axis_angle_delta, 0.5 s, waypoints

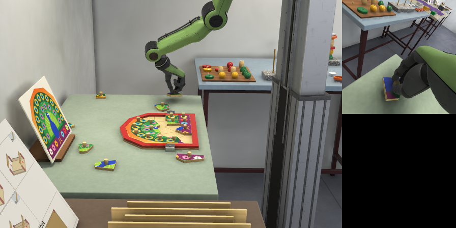R 271 -426 829, 1 -17 -99, -98 -21 3, 4, tips 15 38 124, 24 58 126, 7 56 125, -10 40 61. Base. Camera 541 1473 1404, -13 -93 -34, -99 13 1

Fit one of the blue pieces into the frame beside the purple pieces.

position: 0.6 2.7 3.1; rotation: 0.36 -0.09 0.93 19.7; gripper: 0.0; thumb: 0.1 0.8 -0.3; index: -0.1 -0.6 -0.2; middle: 0.0 -0.3 -0.1; ring: -0.1 0.1 -0.3
base: 0.0 0.0 0.0
